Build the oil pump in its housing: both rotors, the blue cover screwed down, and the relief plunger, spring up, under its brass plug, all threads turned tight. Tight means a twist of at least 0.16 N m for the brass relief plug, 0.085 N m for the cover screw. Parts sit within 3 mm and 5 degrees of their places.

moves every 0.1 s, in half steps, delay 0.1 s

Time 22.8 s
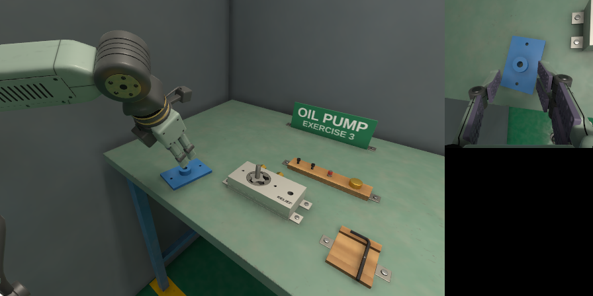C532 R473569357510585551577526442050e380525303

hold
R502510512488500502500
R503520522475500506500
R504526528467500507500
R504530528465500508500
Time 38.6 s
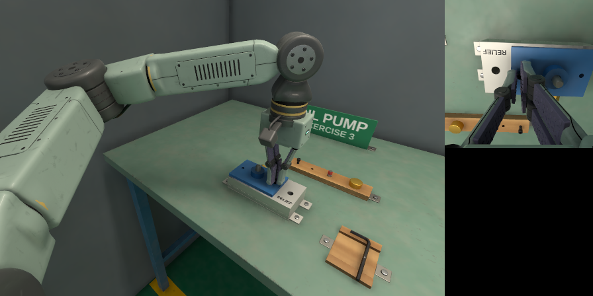C532 R530577344500600500435500576004e441532344

R500502500500580500510
R500502500500548500507
hold
hold
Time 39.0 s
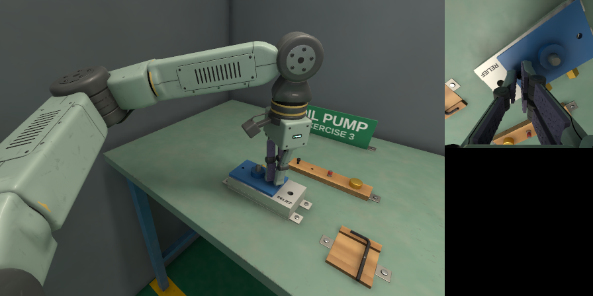C532 R530577343500600500478500598012e441534345

hold
hold
R500500500500468500500
R500500500500434500500
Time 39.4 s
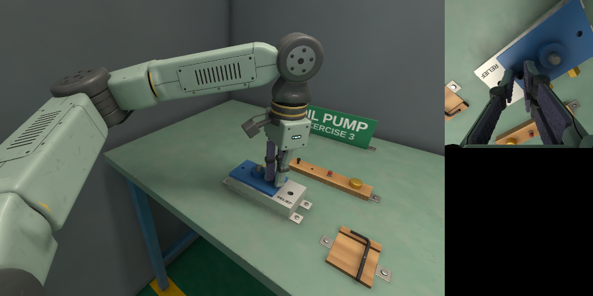C532 R530577343500600500469500595013e441533345

R500500502500412500500
R500500502500398500500
R500500502500392500500
R500498500500390500500
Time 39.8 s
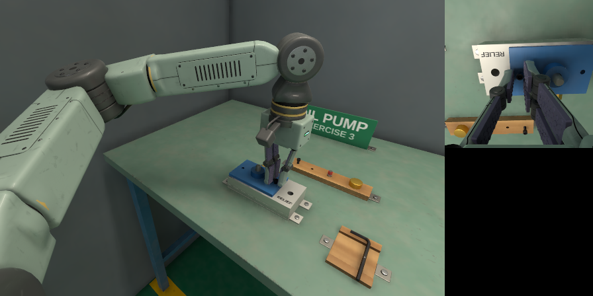C532 R530577344500600500415500552013e440529344

R500500500500390500500
R500500502500392500500
R500500502500392498500
R500500500500390500500
